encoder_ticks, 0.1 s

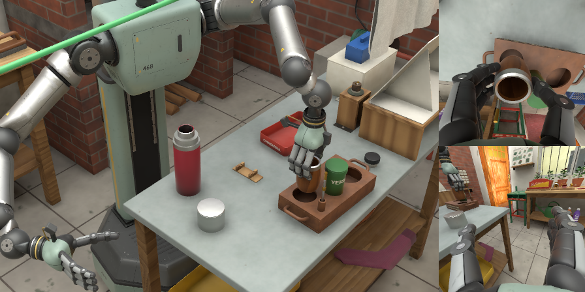R joints 4 58 2 73 -39 48 129, 613 -464 101, 73 68 1, 68 -73 -1, 126, tips 0 -76 145, 23 75 146, 0 74 147, -23 75 146. L joints 116 4 -135 54 -69 46 64, 682 133 158, 0 0 -100, -26 97 0, 59, tips 0 41 144, 23 -28 146, 0 -36 146, -23 -30 146. Torso joints 624. Base. Camera 1588 -788 1171, -66 45 -60, 57 82 0
2095,2710,2068,2876,1608,2598,3513,126,0,-76,145,23,75,146,0,74,147,-23,75,146,3370,2089,514,2665,1260,2567,2771,59,0,41,144,23,-28,146,0,-36,146,-23,-30,146,624,0,0,2048

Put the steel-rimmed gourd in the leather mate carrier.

2095,2710,2068,2876,1608,2597,3513,126,0,-76,145,23,74,146,0,73,147,-23,74,146,3362,2101,532,2684,1266,2540,2790,44,0,18,140,23,-16,143,0,-25,144,-23,-16,143,624,0,0,2048
